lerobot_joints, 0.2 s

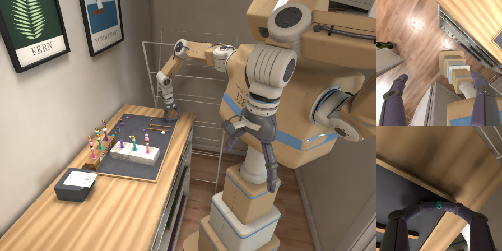R joints 75 84 -136 76 -42 11 -86, 96 -637 11, -21 3 -98, -97 13 21, 9, tips 0 -14 129, 0 12 130. L joints 145 29 -113 107 -84 47 -109, 333 237 441, 0 0 -100, 0 -100 0, 126, tips 0 75 146, 0 -74 147. Torso joints 653. Base. Camera 662 516 806, -42 -72 -54, -87 49 4
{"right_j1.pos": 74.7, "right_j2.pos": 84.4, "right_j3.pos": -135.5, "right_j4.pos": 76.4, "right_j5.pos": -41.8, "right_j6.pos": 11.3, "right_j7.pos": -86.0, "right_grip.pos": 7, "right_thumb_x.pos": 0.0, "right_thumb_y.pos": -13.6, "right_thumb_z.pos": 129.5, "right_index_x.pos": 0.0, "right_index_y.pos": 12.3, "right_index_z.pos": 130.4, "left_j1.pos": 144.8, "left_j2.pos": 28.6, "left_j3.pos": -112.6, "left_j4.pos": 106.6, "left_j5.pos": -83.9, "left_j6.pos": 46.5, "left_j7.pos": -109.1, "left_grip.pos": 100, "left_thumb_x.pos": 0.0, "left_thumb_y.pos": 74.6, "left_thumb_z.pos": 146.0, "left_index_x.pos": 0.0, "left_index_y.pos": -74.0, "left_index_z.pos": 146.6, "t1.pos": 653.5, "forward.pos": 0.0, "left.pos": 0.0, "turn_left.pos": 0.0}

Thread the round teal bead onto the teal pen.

{"right_j1.pos": 74.8, "right_j2.pos": 82.9, "right_j3.pos": -135.0, "right_j4.pos": 75.2, "right_j5.pos": -42.6, "right_j6.pos": 12.0, "right_j7.pos": -85.4, "right_grip.pos": 0, "right_thumb_x.pos": 0.0, "right_thumb_y.pos": -11.8, "right_thumb_z.pos": 128.9, "right_index_x.pos": 0.0, "right_index_y.pos": 8.9, "right_index_z.pos": 128.5, "left_j1.pos": 144.7, "left_j2.pos": 28.6, "left_j3.pos": -112.6, "left_j4.pos": 106.6, "left_j5.pos": -83.9, "left_j6.pos": 46.5, "left_j7.pos": -109.2, "left_grip.pos": 100, "left_thumb_x.pos": 0.0, "left_thumb_y.pos": 74.5, "left_thumb_z.pos": 146.0, "left_index_x.pos": 0.0, "left_index_y.pos": -74.0, "left_index_z.pos": 146.6, "t1.pos": 653.5, "forward.pos": 0.2, "left.pos": 0.1, "turn_left.pos": 0.0}
